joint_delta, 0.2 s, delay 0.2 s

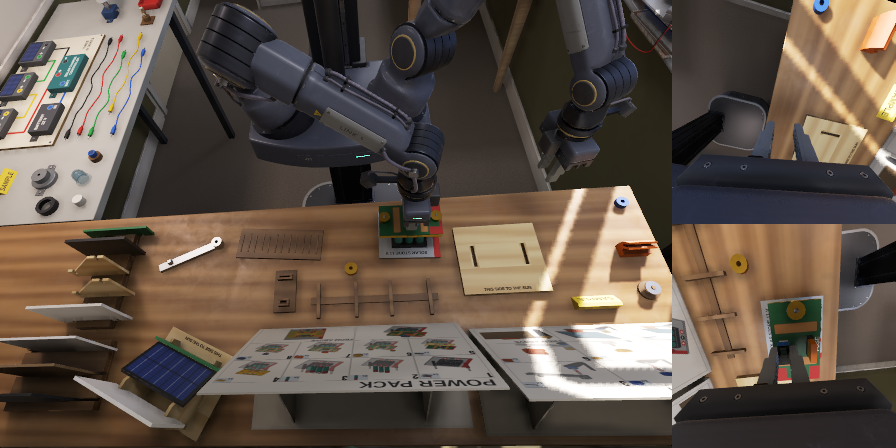R joints -34 61 21 82 -37 60 -17, 393 159 958, 0 0 -100, -100 3 0, 15. L joints 36 10 -5 114 -20 44 -108, 303 451 981, 0 0 -100, 99 17 0, 27. Torso joints 575. Base. Camera 787 77 1659, -49 -10 -87, 0 99 -11

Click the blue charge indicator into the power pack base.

R502511495501495487502485 L500501500499500501500500
